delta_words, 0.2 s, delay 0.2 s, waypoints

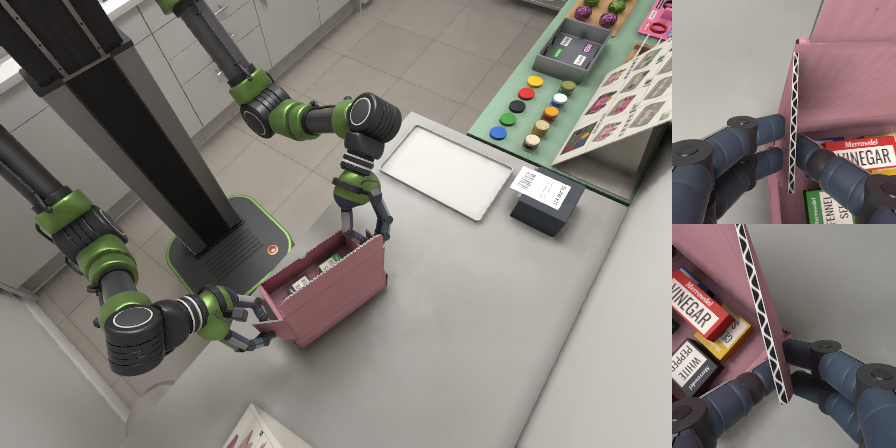R -196 700 177, 56 83 -6, -15 2 -99, 0, tips 0 -6 144, 12 6 146, -12 9 146. L 13 669 339, 24 78 -58, -90 -5 -43, 0, tips 0 8 144, 12 -6 146, -12 -5 146. Base. Camera 844, -8 87 49, 100 9 0

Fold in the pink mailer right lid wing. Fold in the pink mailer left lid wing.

R right 30 tipaway 1 cw 12 tipright 1t500527482i500477487m500477488 L left 14 away 10 tipnear 1 ccw 16t500473482i500523487m500523487 B500499500
